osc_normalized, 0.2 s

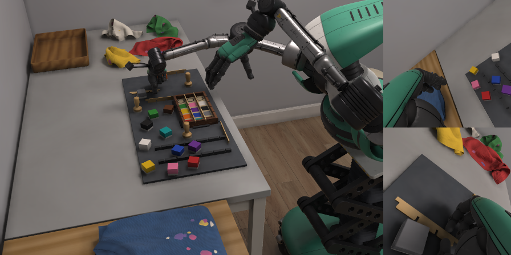R 662 -509 807, -1 0 -100, -7 -100 0, 4, tips 18 33 107, 19 59 109, 6 43 68, -10 40 61, -21 40 55. L 518 34 1121, 0 0 -100, -100 0 0, 96, tips 15 12 123, 21 -106 124, 4 -106 125, -13 -107 122, -28 -104 102. Base. Camera 860 1093 1721, -17 -81 -56, -97 24 -4

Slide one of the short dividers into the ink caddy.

[-0.003, -0.001, 0.008, 0.000, 0.000, 0.000, 0.99, 0.000, 0.000, 0.000, 0.000, 0.000, 0.000, 0.000, 0.000, -0.012, 0.000, 0.003, -0.008, -0.003, -0.001, -0.009, 0.000, 0.000, 0.000, 0.000, 0.000, 0.000, -1.00, 0.000, 0.000, 0.000, 0.000, 0.000, 0.000, 0.000, 0.000, 0.000, 0.000, 0.000, 0.000, 0.000, 0.000, 0.000, 0.000, 0.000, 0.000]
